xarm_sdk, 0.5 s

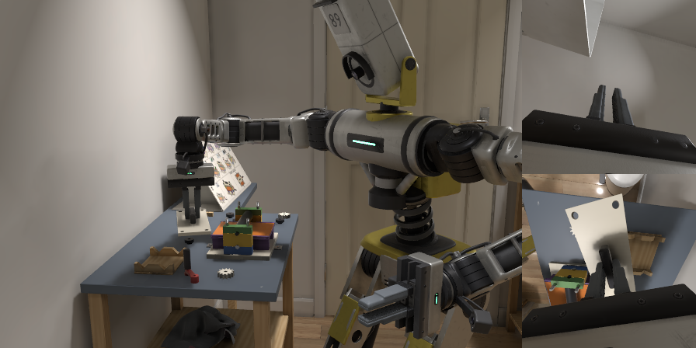R 412 -283 148, 1 -1 -100, 94 -35 1, 14. L 429 369 169, 100 0 0, 0 0 100, 13. Base. Camera 890 867 511, -50 -84 -21, -86 51 -2
right.set_servo_cartesian([412.4, -283.3, 148.4, 179.5, 0.3, 69.4])
right.set_gripper_position(104)
left.set_servo_cartesian([428.7, 369.2, 169.2, 90.0, 0.0, 90.2])
left.set_gripper_position(101)
base.move(0.0, 0.0, 0.0)

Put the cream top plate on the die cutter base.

right.set_servo_cartesian([358.7, -227.4, 163.3, 179.9, -0.4, 75.3])
right.set_gripper_position(3)
left.set_servo_cartesian([428.5, 369.3, 169.3, 90.0, 0.0, 90.2])
